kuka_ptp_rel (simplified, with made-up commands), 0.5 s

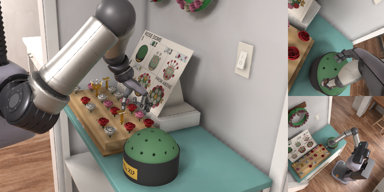R joints 143 20 40 117 -78 -63 114, 452 -71 1029, -14 8 -99, 77 -61 -16, 59, tips 13 5 105, 20 77 105, 5 77 105, -8 34 55. Torso joints 800. Base. Camera -210 -841 1503, 62 68 -39, 75 -67 3

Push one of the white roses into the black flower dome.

PTP_REL {A1 -7.60, A2 -22.43, A3 4.64, A4 -6.78, A5 -0.23, A6 -2.85, A7 22.66}
GRIP(61.5)
SET_thumb({thumb_x 0.0, thumb_y -16.1, thumb_z -0.8})
SET_index({index_x 1.5, index_y 4.8, index_z -1.7})
SET_middle({middle_x 0.0, middle_y 6.3, middle_z 0.1})
SET_ring({ring_x 0.0, ring_y 0.0, ring_z 1.6})
